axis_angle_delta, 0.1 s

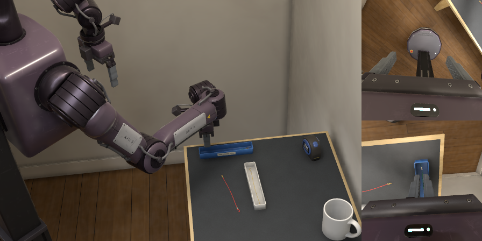R 522 -134 863, 1 0 -100, 64 77 0, 7. L 306 62 1172, 0 0 -100, 0 -100 0, 110. Camera -349 -1135 2134, 46 59 -66, 73 -67 -10

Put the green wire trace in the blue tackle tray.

right position: 0.1 0.0 0.0; rotation: -0.32 0.95 -0.03 0.2; gripper: 0.9
left position: 0.1 0.0 0.0
